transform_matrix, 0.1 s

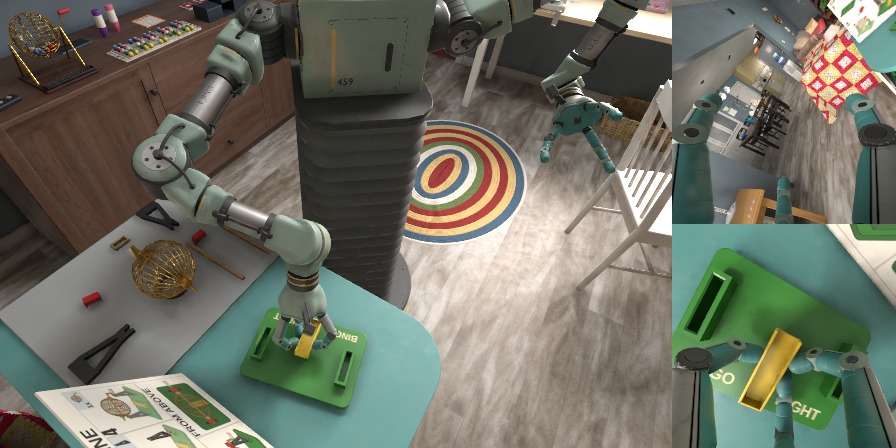R 555 -185 835, 35 -9 -93, -42 -90 -7, 23, tips 0 -31 134, 11 8 130, -12 7 131. L 322 442 1101, 97 -24 -7, -25 -88 -41, 142, tips 0 82 147, 71 -41 147, -71 -41 147. Base. Camera 912 -166 1591, -66 9 -74, 12 99 1
right matrix: 0.836 -0.420 0.353 0.555 -0.415 -0.905 -0.094 -0.185 0.359 -0.068 -0.931 0.835; gripper: 0.023; thumb: 0.000 -0.031 0.134; index: 0.011 0.008 0.130; middle: -0.012 0.007 0.131
left matrix: -0.035 -0.247 0.968 0.322 -0.415 -0.878 -0.239 0.442 0.909 -0.411 -0.071 1.101; gripper: 0.142; thumb: 0.000 0.082 0.147; index: 0.071 -0.041 0.147; middle: -0.071 -0.041 0.147
base: 0.000 0.000 0.000

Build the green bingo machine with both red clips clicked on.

right matrix: 0.837 -0.419 0.352 0.555 -0.414 -0.905 -0.093 -0.186 0.358 -0.068 -0.931 0.835; gripper: 0.008; thumb: 0.000 -0.022 0.130; index: 0.010 0.001 0.128; middle: -0.011 0.001 0.129
left matrix: -0.036 -0.246 0.969 0.322 -0.416 -0.877 -0.239 0.442 0.909 -0.412 -0.071 1.101
